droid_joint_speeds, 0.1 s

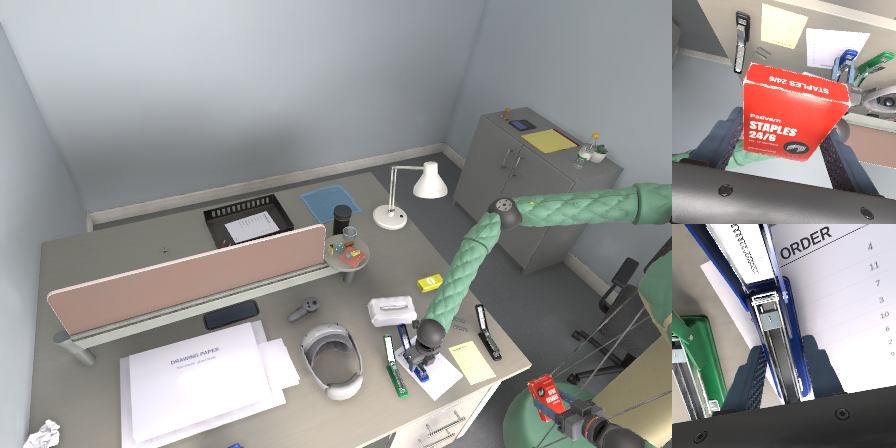R joints 72 13 -103 69 78 -67 -60, 846 56 21, 0 0 -100, -86 -51 0, 35. L joints 70 83 -99 133 100 -15 -38, 550 261 266, 37 -77 -53, 90 43 0, 70. Torso joints 795. Base. Camera 1188 808 1345, -1 -74 -68, -100 -5 7

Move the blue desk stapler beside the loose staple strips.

[0.10, 0.21, 0.01, 0.32, 0.00, -0.06, 0.50, 0.73, 0.01, 0.00, 0.00, 0.01, -0.01, -0.01, 0.02, 0.41, -0.005, 0.000, 0.000, 0.00]
